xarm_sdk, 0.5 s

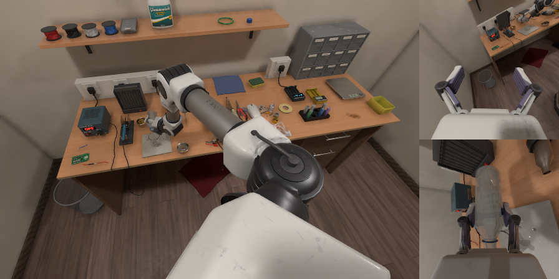R 717 -455 91, 86 -10 -51, -50 -39 -77, 50. L 613 352 324, 53 -81 -25, -82 -42 -38, 96. Camera 98 -62 819, 34 -51 -79, -83 -55 0
right.set_servo_cartesian([717.3, -455.3, 90.6, -123.2, -22.6, -82.6])
right.set_gripper_position(445)
left.set_servo_cartesian([612.7, 352.2, 324.1, -123.1, -62.7, -116.8])
left.set_gripper_position(850)

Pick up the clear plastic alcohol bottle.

right.set_servo_cartesian([718.7, -457.1, 93.8, -119.1, -26.8, -84.2])
right.set_gripper_position(373)
left.set_servo_cartesian([612.6, 352.3, 324.1, -123.0, -62.6, -116.9])
